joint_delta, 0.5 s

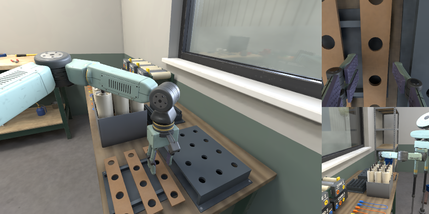R joints -12 100 93 112 81 84 43, 554 -320 3, 0 0 -100, 61 -79 0, 53. Torso joints 604. Base. Camera 181 -388 403, 88 18 -44, 22 -97 5

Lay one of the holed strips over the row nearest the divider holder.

R503488519503519487500487 B500500500
